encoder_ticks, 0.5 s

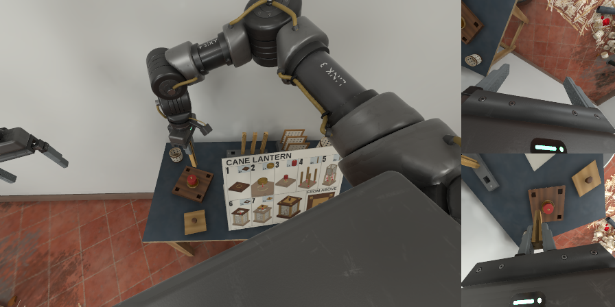R joints 102 5 -112 90 -69 12 121, 525 -52 218, 0 0 -100, -82 58 0, 15. L joints 121 38 -127 99 -70 21 145, 540 340 311, 0 0 -100, 2 100 0, 110. Torso joints 786. Base. Camera 117 -30 712, 54 -24 -81, -40 -92 0
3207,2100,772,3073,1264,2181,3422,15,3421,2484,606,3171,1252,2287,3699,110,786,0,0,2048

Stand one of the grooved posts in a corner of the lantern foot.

3135,1943,764,2954,1283,2153,3542,0,3422,2483,606,3170,1252,2287,3699,110,786,0,0,2048
